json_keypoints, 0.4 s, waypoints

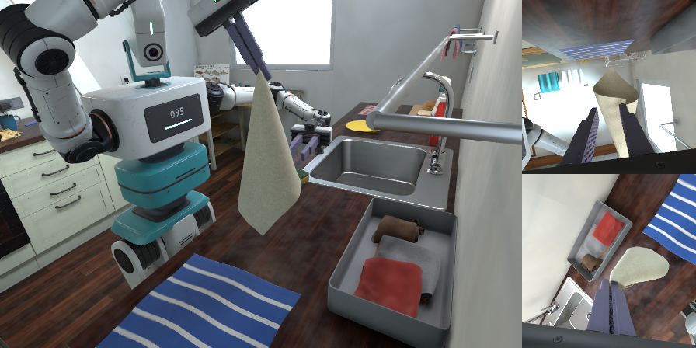R 480 -48 1355, 41 21 -89, -78 -42 -46, 2. L 438 163 1100, 12 -99 -9, 99 12 0, 35. Base. Camera 823 -566 1444, -52 73 -44, 83 55 -6
{"right": {"points": [431.3, -72.4, 1461.8, 489.0, -43.2, 1360.2, 471.8, -52.4, 1350.1]}, "left": {"points": [423.4, 282.1, 1110.8, 465.4, 166.9, 1100.1, 411.2, 160.1, 1100.2]}, "base": [0.0, 0.0, 0.000]}

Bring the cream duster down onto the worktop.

{"right": {"points": [429.1, -70.5, 1459.2, 492.6, -45.7, 1359.9, 475.4, -48.8, 1350.2]}, "left": {"points": [423.4, 282.1, 1110.8, 465.3, 166.9, 1100.1, 411.2, 160.1, 1100.3]}, "base": [-0.1, -0.1, 0.000]}
